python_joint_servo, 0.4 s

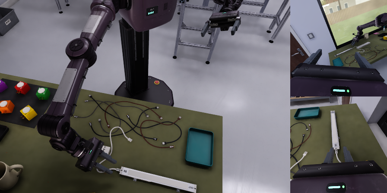R joints 75 41 106 3 75 -44 2, 619 -519 62, 58 49 -65, 67 -74 4, 30. L joints 4 61 2 137 -32 7 -129, 453 80 337, 50 -86 -7, -81 -44 -40, 110. Torso joints 688. Camera 903 -545 822, -52 32 -79, 52 85 0
right.servo_j([1.310, 0.721, 1.850, 0.048, 1.302, -0.774, 0.037])
right.gripper.move(0.030)
left.servo_j([0.070, 1.063, 0.037, 2.398, -0.563, 0.128, -2.249])
left.gripper.move(0.110)
torso.move(0.688)

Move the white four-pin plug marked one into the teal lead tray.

right.servo_j([1.317, 0.659, 1.607, 0.057, 1.276, -0.907, 0.134])
left.servo_j([0.067, 1.063, 0.038, 2.399, -0.562, 0.127, -2.251])
